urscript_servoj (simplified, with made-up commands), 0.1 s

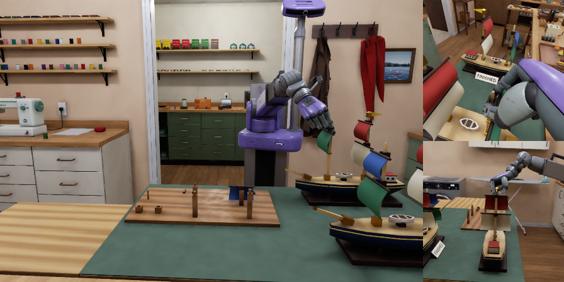R joints -19 105 106 25 -64 13, 659 336 248, -14 52 -84, 96 27 0, 0, tips 15 36 121, 16 62 122, 7 32 70, -8 28 64, -17 31 56. Torso joints 615. Base. Camera 1688 287 406, -92 -33 -20, -34 94 0
servoj([-0.3400, 1.8361, 0.106, 0.4437, -1.1207, 0.2199])
rq_move(255)
set_thumb([0.015, 0.036, 0.121])
set_index([0.016, 0.062, 0.122])
set_middle([0.007, 0.032, 0.070])
set_ring([-0.008, 0.028, 0.064])
set_little([-0.017, 0.031, 0.056])
set_torso([0.615])
set_base([0.000, 0.000, 0.0000])

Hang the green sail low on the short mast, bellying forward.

servoj([-0.3397, 1.8280, 0.104, 0.4453, -1.1136, 0.2158])
set_thumb([0.016, 0.050, 0.116])
set_index([0.018, 0.048, 0.118])
set_middle([0.007, 0.032, 0.069])
set_ring([-0.008, 0.028, 0.063])
set_little([-0.017, 0.031, 0.057])
